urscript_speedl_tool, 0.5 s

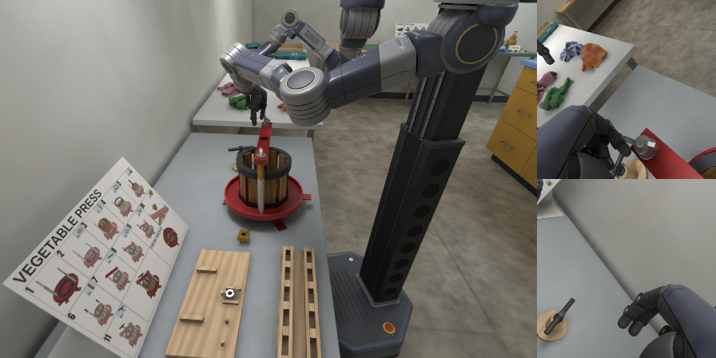R -22 304 1197, 0 100 0, -95 0 -31, 46, tips 15 16 124, 24 77 125, 7 77 125, -10 40 66, -22 39 60. L -29 371 933, 0 100 0, -38 0 -92, 27, tips 15 -16 124, 15 -72 125, 6 -44 74, -10 -41 66, -21 -39 59. Base. Camera 666, 1 55 83, 100 -1 0

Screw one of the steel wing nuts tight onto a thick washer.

speedl(in_tool([0.000, -0.001, 0.000, 0.00, 0.00, 0.00]), a=5) # right
rq_move(133) # right
set_thumb([0.000, 0.000, 0.000]) # right
set_index([0.000, 0.000, 0.000]) # right
set_middle([0.000, 0.000, 0.000]) # right
set_ring([0.000, 0.000, 0.000]) # right
set_little([0.000, 0.000, 0.000]) # right
speedl(in_tool([0.078, 0.009, 0.001, 0.00, 0.00, 0.00]), a=5) # left
rq_move(177) # left
set_thumb([0.000, 0.000, 0.000]) # left
set_index([-0.002, -0.006, 0.000]) # left
set_middle([0.000, 0.000, 0.000]) # left
set_ring([0.000, 0.000, 0.000]) # left
set_little([0.000, 0.000, 0.000]) # left
set_base([0.000, 0.000, 0.000])
